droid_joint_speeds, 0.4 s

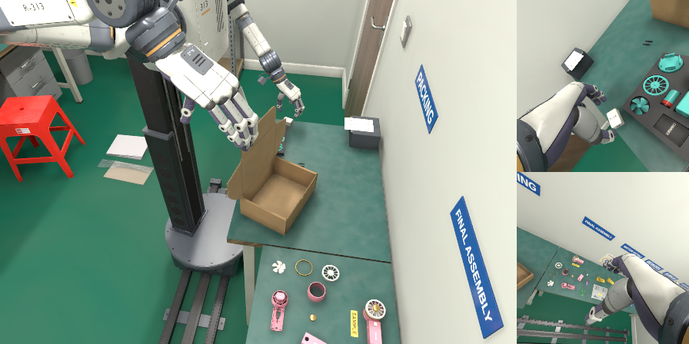R joints 43 123 -25 114 116 -63 9, 378 -472 608, 0 0 -100, 100 0 0, 96, tips 15 -12 123, 21 106 124, 4 106 125, -13 107 122, -28 104 102. L joints -38 52 -16 118 1 -33 46, 290 304 64, 0 -1 -100, -99 15 0, 61, tips 15 -9 124, 24 -84 126, 6 -85 125, -10 -40 66, -21 -39 60. Torso joints 895. Base. Camera 594 -854 965, -24 64 -73, 93 36 1

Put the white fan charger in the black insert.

[0.01, 0.00, 0.00, 0.00, 0.00, 0.00, 0.00, 0.00, 0.000, 0.000, 0.000, 0.000, 0.000, 0.000, 0.000, 0.000, 0.000, 0.000, 0.000, 0.000, 0.000, 0.000, 0.000, 0.01, -0.03, -0.01, -0.03, -0.01, 0.00, 0.00, 0.37, 0.000, 0.000, 0.000, 0.000, 0.000, 0.000, 0.000, 0.000, 0.000, 0.000, 0.000, 0.000, 0.000, 0.000, 0.000, 0.000, 0.000, 0.000, 0.000]
